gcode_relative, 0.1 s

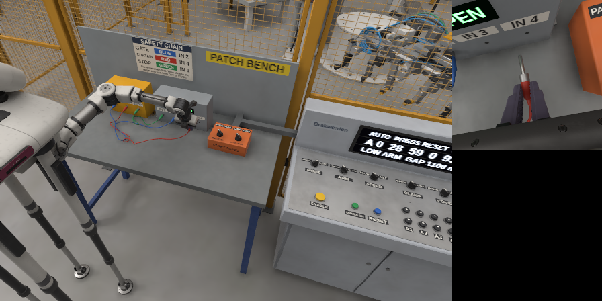R 714 -441 992, 41 2 -91, 2 -100 -1, 13. Base. Camera -384 -934 1994, 69 18 -70, 29 -96 4

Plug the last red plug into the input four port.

G91 G1 X7.2 Y-1.6 Z-5.8 A0.0 B0.0 C0.0 S0.0
